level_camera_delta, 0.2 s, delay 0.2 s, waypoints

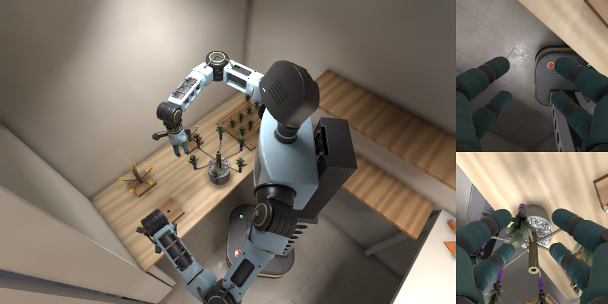R -188 871 600, 5 100 1, -27 0 96, 35, tips 19 -25 131, 19 25 131, -19 25 131, -19 -25 131. L -225 1007 255, 0 100 0, 11 0 99, 39, tips 19 27 131, 19 -28 131, -19 -28 131, -19 28 131. Base. Camera 1201, 1 83 56, 100 -1 0

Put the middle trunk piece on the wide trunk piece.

R398560506494507528501t500500500i500500500m500500500r500500500 L500500500500500500501t500500500i500500501m500500501r500500500 B499500500
